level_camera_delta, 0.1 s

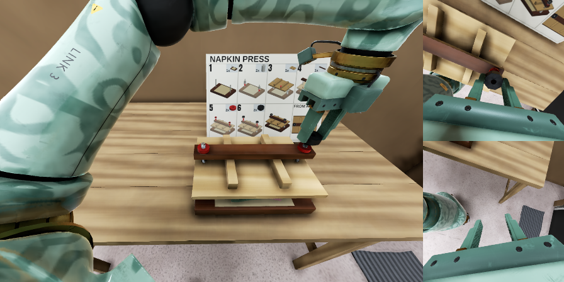R 394 209 -112, -2 91 42, 86 -20 47, 50. L 218 189 236, -1 100 -1, 98 1 20, 36. Base. Head 34 41. Camera 358, 0 66 75, 100 0 0

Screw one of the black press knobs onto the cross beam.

R500500500 L500503500500500500490 B500500500 E499500
